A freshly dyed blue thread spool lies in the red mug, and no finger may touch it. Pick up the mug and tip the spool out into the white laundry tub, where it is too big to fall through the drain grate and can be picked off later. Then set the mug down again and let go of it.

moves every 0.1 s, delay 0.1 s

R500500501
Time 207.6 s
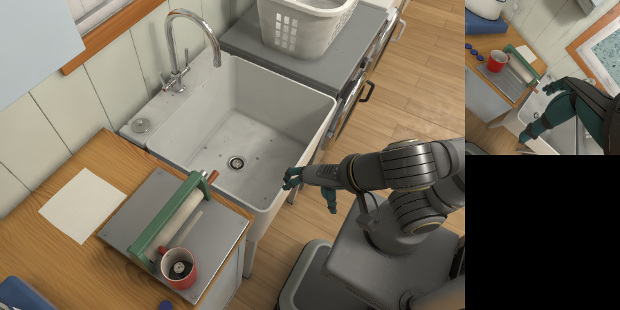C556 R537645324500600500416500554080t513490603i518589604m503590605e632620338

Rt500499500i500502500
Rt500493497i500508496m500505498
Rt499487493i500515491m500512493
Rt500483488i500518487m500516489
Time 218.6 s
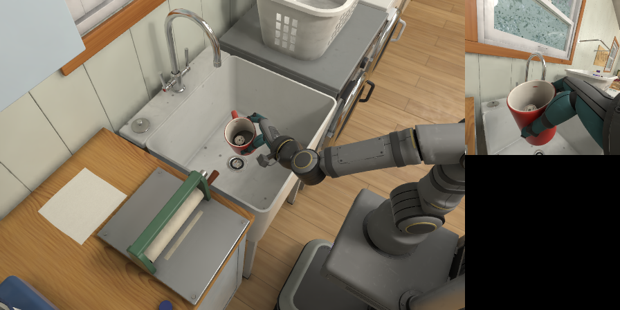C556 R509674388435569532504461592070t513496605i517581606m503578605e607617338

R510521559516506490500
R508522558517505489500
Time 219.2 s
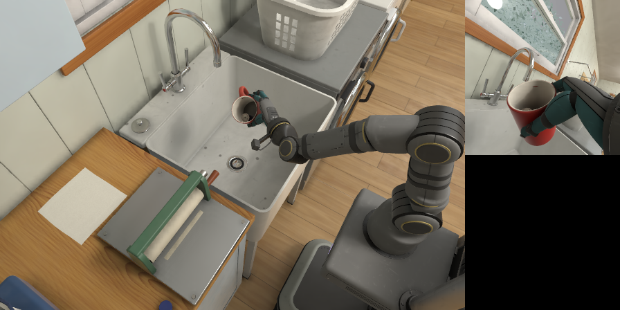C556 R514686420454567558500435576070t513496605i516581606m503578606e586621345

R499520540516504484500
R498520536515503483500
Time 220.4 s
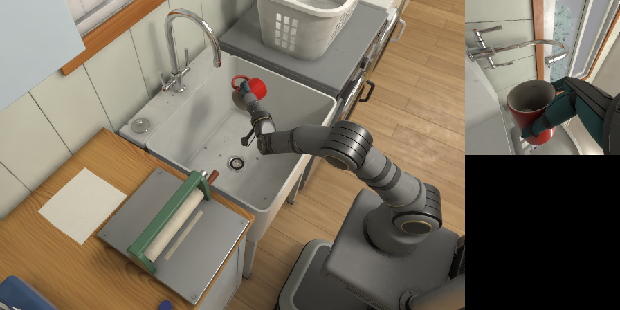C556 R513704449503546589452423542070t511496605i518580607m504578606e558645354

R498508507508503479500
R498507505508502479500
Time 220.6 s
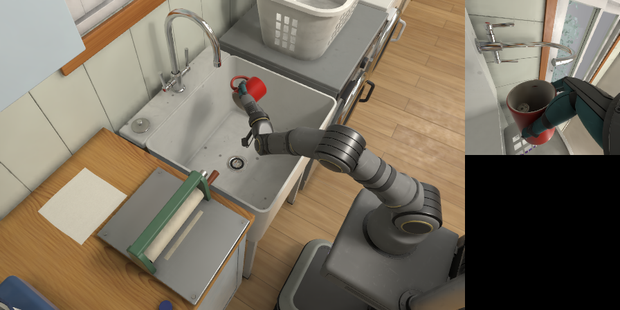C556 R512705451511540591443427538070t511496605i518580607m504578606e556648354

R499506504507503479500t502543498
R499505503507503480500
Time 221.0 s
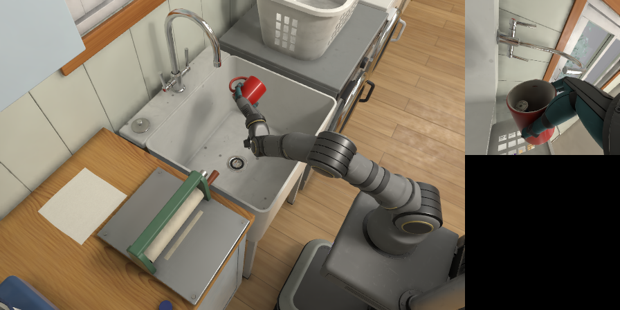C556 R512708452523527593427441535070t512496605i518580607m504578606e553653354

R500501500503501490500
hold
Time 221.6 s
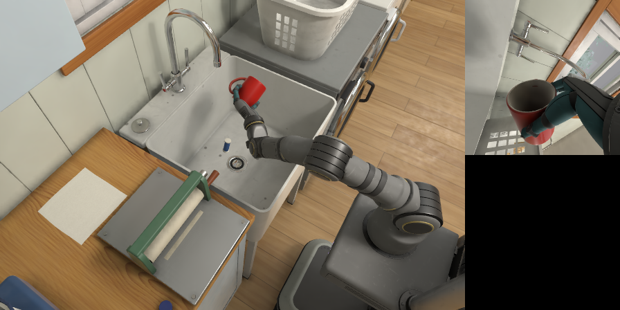C556 R512708453527521594421449534070t512496605i518580607m504578606e553654353

hold
hold
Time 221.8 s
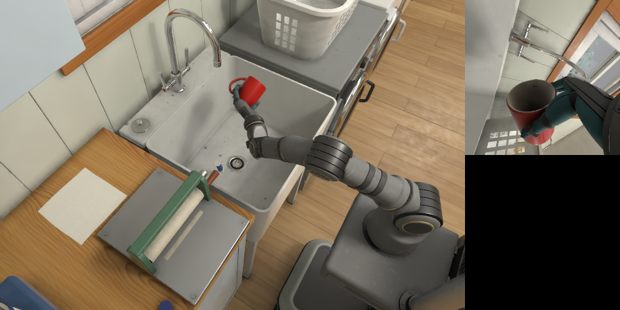C556 R512708453527521594421449534070t512496605i518580607m504578606e553654353

hold
R501499499t502543498i498477501
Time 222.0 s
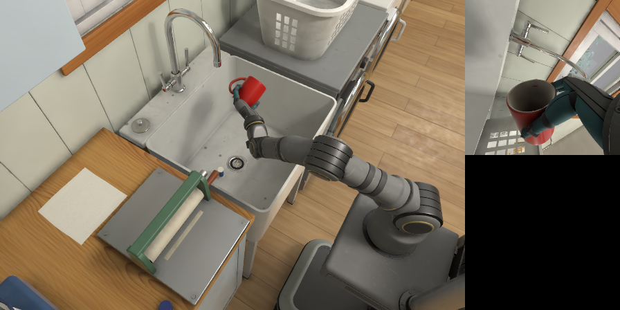C556 R512708453527521594421449534070t512496605i518580607m504578606e553654353

hold
hold
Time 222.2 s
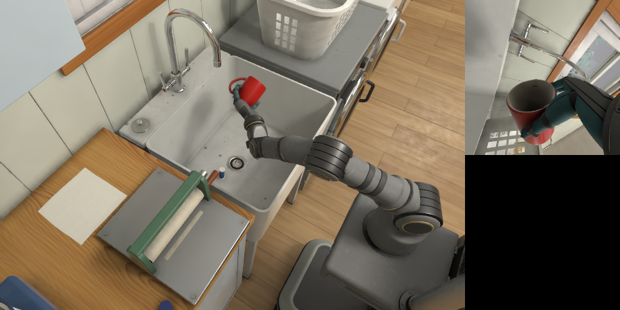C556 R512708452527521594421449534070t513496605i518580607m504578606e553654353

hold
hold
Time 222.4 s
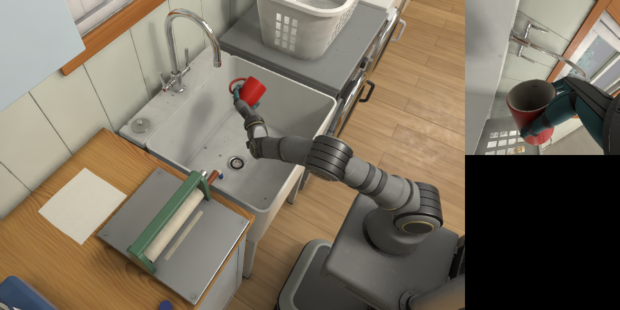C556 R512708452527521594421449534070t514496605i517580607m504578606e553654353

hold
hold
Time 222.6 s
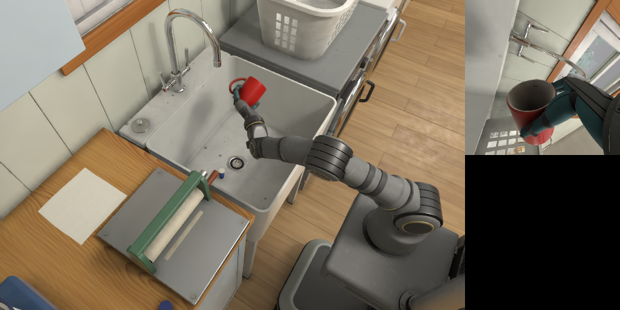C556 R512708452527521594421449534070t514496605i517580607m504578606e553654353

hold
R500498500499500502500
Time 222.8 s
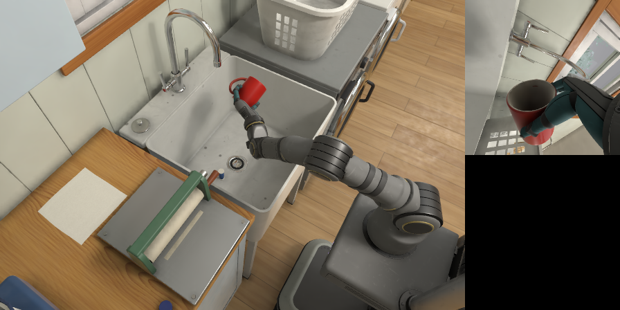C556 R512708452527521594421449534070t514496605i517580607m504578606e553654353

R500498500499499505500
R501497500497499510500
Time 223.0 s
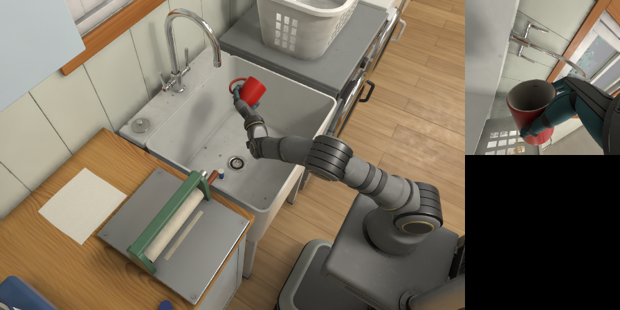C556 R512708452527522594422448534070t514496605i517580607m504578606e553653353

R502496500496498515500
R502494499495497519500
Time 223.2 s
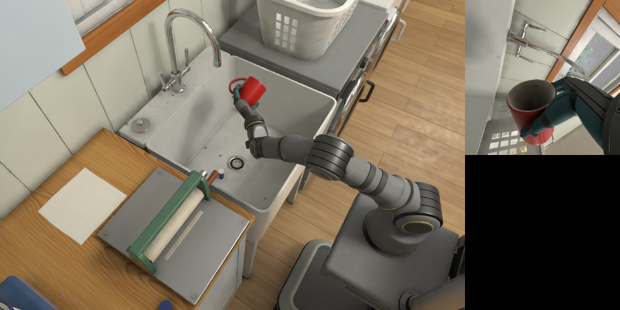C556 R512708452524526594425443535070t514496605i517580607m504578606e554652354

R502493497494497520500
R502491496493497521500
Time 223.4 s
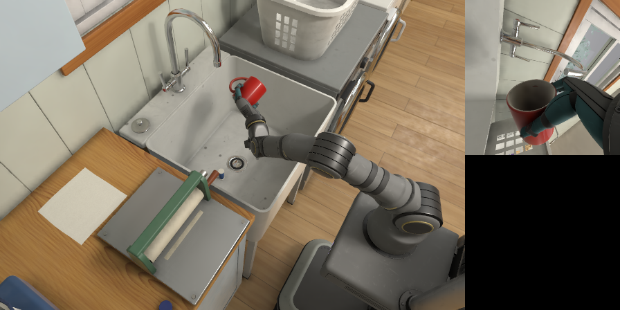C556 R512707452519531593432436535070t514496605i517580607m504578606e555650354

R502491495493497521500t499543498i500478501m500481498
R503490494492497521500
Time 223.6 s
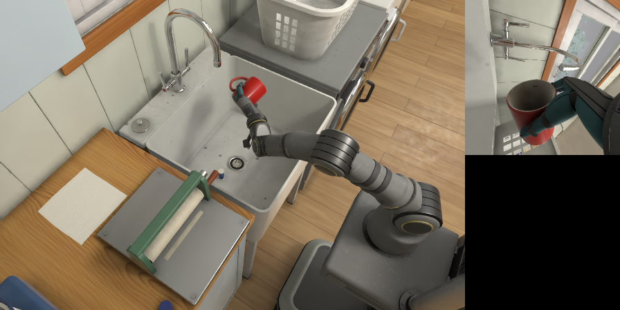C556 R512706451513538592440429537070t514496605i517580607m504578606e557648354

R503489492492497521500
R502487490491497521500
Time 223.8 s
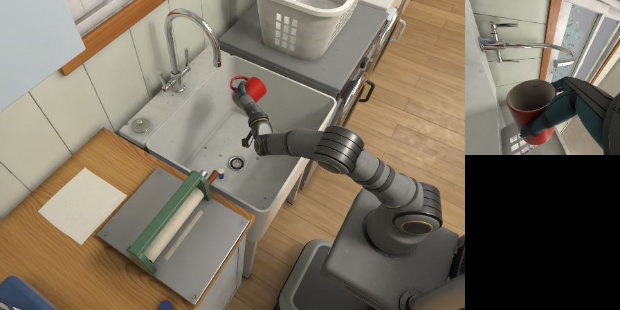C556 R513704450506544590449424540070t513496605i518580607m504578607e559645354

R502486489491497520500
R501485487490497520500
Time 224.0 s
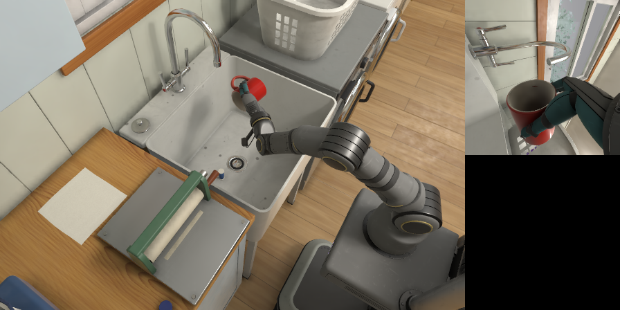C556 R513702448498549587459420544070t513496605i518580607m504578607e561641354

R501484485490497520500
R500482482489498520500
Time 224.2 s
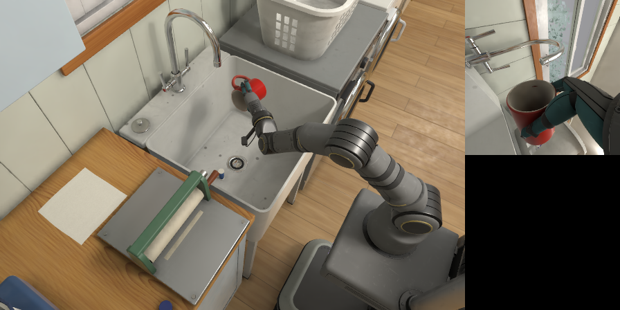C556 R513700445490554584468419548070t512496605i518580607m504578607e564638353

R499482480489498519500
R498480478488497518500
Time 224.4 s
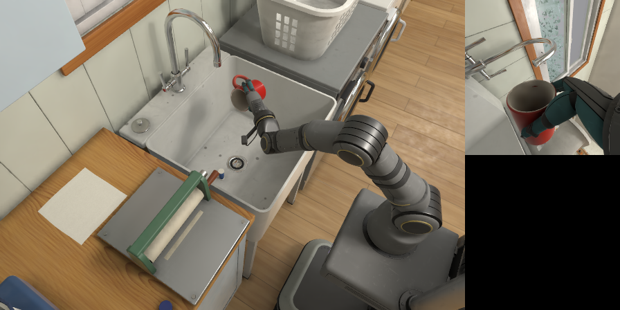C556 R512697442482558580477419554070t512496605i518580607m504578607e568634351

R497479476487497518500
R496476472486497518500
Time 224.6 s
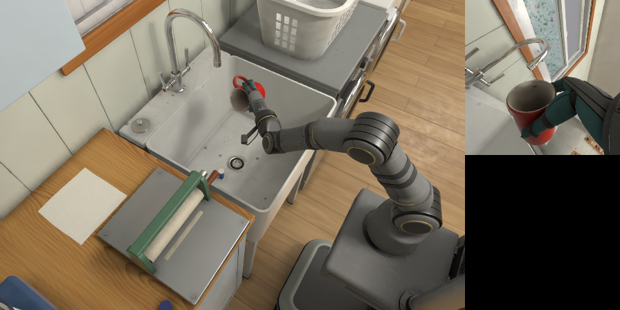C556 R512694438473561575485421559070t512496605i518580607m504578607e572630350

R495475469486497517500
R493473465485497516500
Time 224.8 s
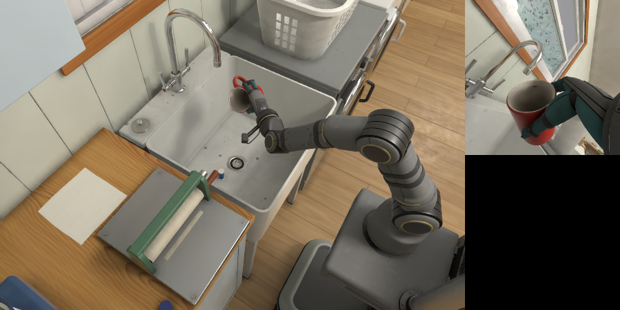C556 R511690432465564569493425566070t512496605i518580607m504578607e578626347

R491472463485497516500
R489471458484496515500
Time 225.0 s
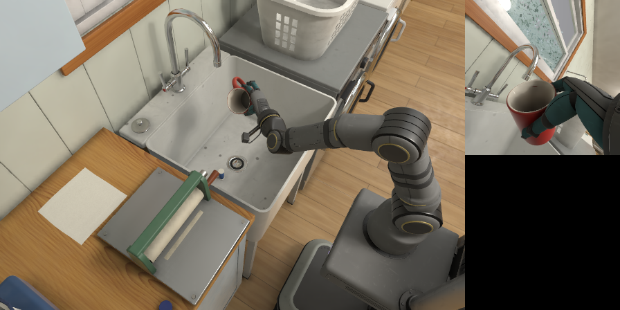C556 R509685426457566562499431573070t511496605i518580607m504578607e584622345

R487470455483496514500
R486469451482496513500t503543498m500480497
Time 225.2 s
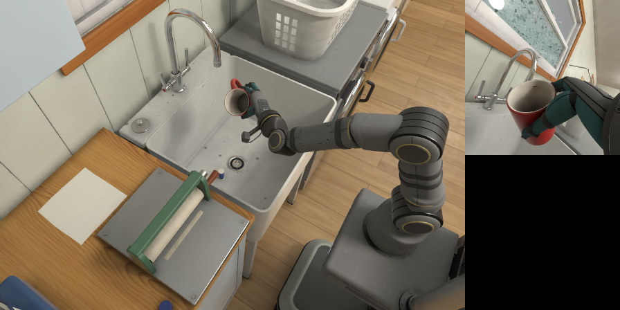C556 R507680418450568554503439579070t511496605i518580607m504578607e590620343

R485469449482495512500
R484470447483495510500
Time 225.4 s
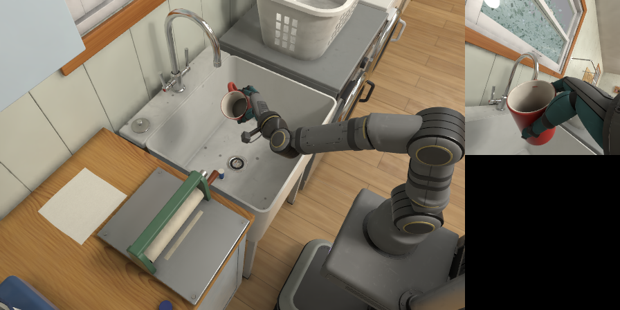C556 R504675408443569545506449586070t511496605i518580607m503578607e596618340

R483472446484495509500
R481475444485494507500
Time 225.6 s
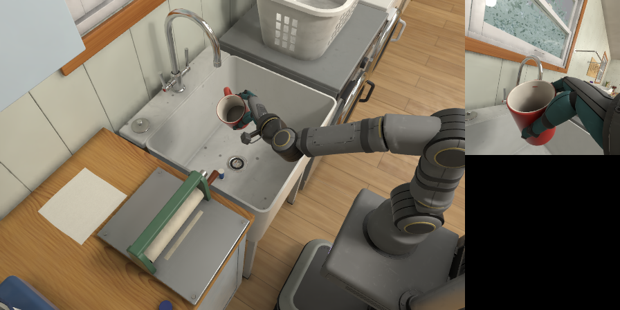C556 R501670398437569535506459591070t511496605i518580607m503578607e601617339

R481477444486494506500
R480479444487493505500
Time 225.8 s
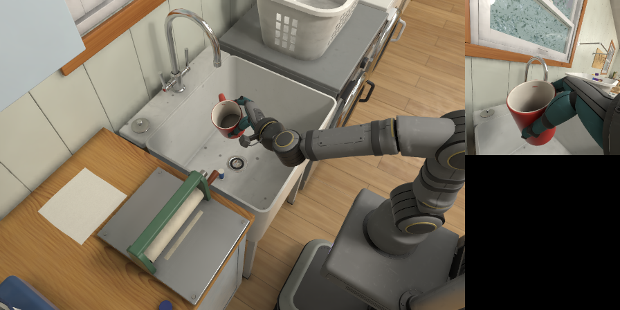C556 R497665388433569527504468595070t511496605i518580607m503578607e603617338

R480482443488493505500
R480485442489492504500
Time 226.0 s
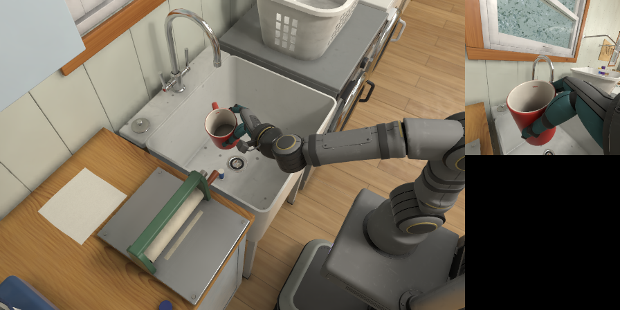C556 R495663380431569520502474596070t511496605i518580607m503578607e604617338

R480488441490491503500
R480492441491490502500t504543498
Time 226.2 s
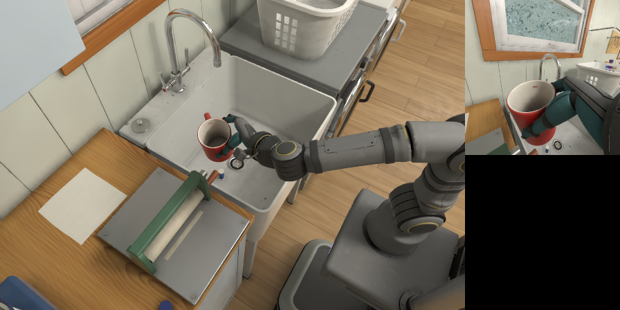C556 R490659366428568510497482598070t511496605i518580607m503578607e603617337

R480495441492490502500
R480499442493489502500
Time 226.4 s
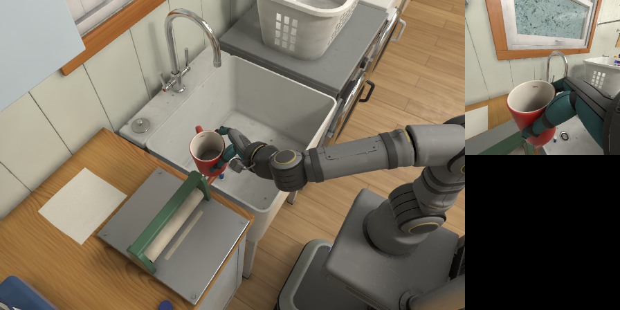C556 R486658355426568502491488599070t512496605i518580607m503578607e601617336

R479502441494489502500
R480508442495488501500
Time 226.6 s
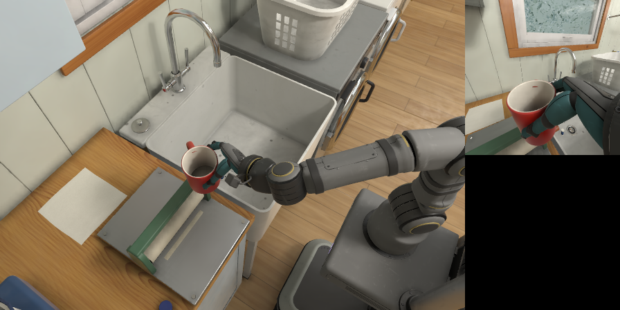C556 R483658344426567494485492598070t512496605i518580607m503578607e599618335

R480514443495488501500
R482522445496488501500
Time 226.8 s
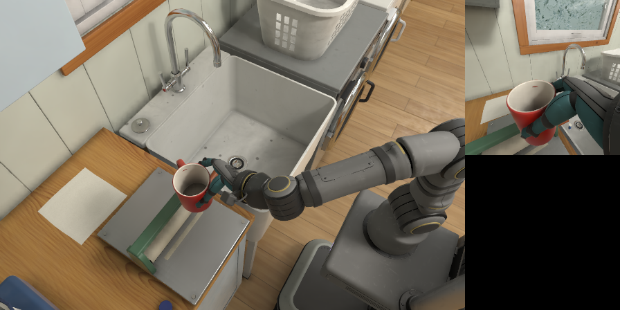C556 R479660333426566487478495597070t512496605i518580607m503578607e595618334

R483530449496488501500
R485539455497489501500
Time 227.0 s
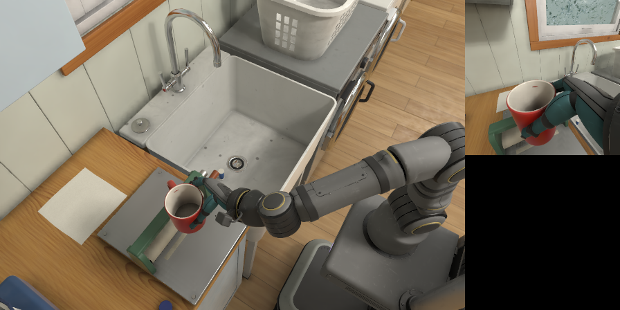C556 R476664322427566480471497596070t512496605i518580607m503578607e591620332

R488547463497490500500
R491554472498492500500
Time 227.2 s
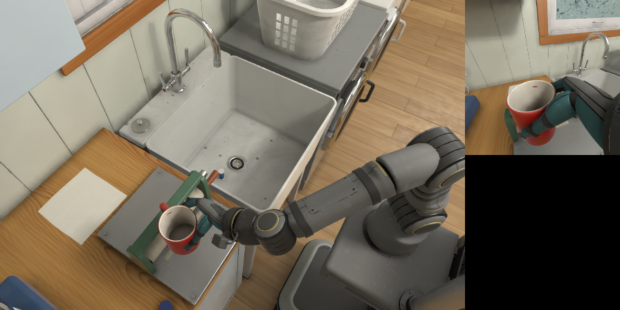C556 R473672314429565474464498593070t512496605i518580607m503578607e586621330

R493558480499494500500
R495555489499496500500e477514487
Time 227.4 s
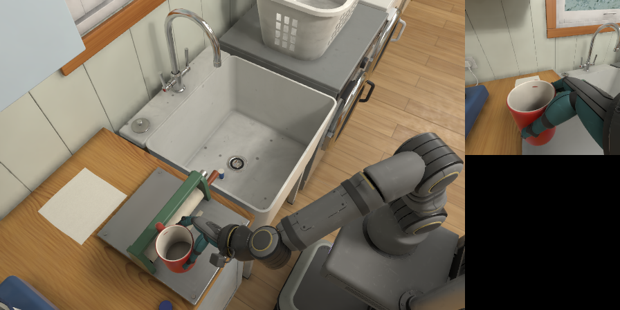C556 R471682308430565470460500592070t512496605i518580607m503578607e581624328

R496549495499497500500
R498535499
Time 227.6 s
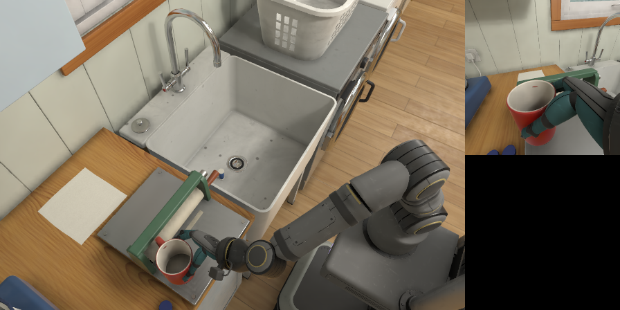C556 R470692306431565468458500591070t512496605i518580607m503578607e577626326

R499524502
R500512502
